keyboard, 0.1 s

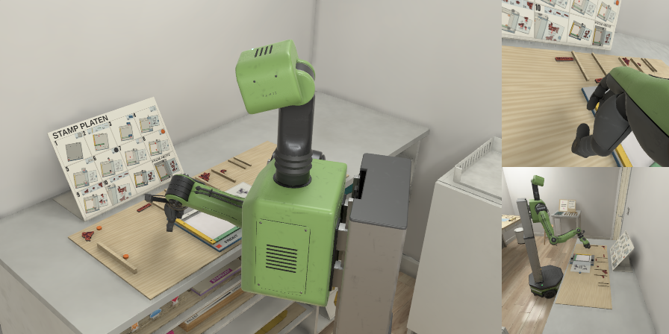R -226 1003 1431, -14 99 2, -7 -3 100, 13, tips 18 28 107, 17 69 108, 6 43 74, -10 40 66. Base. Camera 1067, 1 49 87, 100 -2 0

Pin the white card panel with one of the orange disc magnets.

> a13 f1 s8 q5 l2 x7 thumb 1 2 0 index 0 -1 0
